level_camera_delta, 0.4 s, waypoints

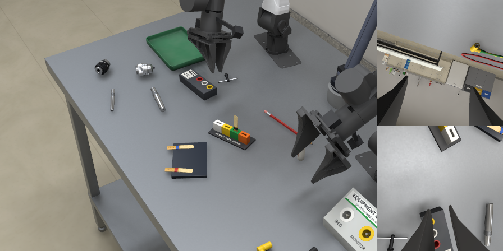R 11 938 1354, -16 92 -35, -79 -33 -51, 22. L 186 927 960, -80 52 -29, 42 14 -89, 75. Camera 1051, -4 64 77, 100 7 0

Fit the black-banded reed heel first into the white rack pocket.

R530500370538469487500
